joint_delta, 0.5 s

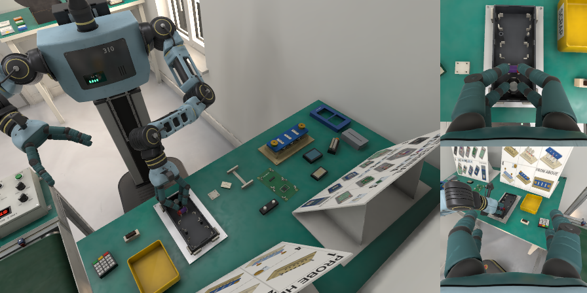R joints 31 69 -17 136 -106 56 -68, 480 -157 260, 65 56 -51, 60 -79 -11, 112, tips 19 -66 131, 19 66 131, -19 66 131, -19 -66 131. L joints 50 12 -55 87 18 -92 151, 589 59 47, 52 9 -85, 18 -98 0, 11, tips 19 13 131, 19 -14 131, -19 -14 131, -19 14 131. Torso joints 690. Base. Camera 1044 27 741, -63 26 -73, 44 90 -6

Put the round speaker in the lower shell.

R501499499499500501499500 L493500497493495512501509t500508500i500492500m500501498r500499498
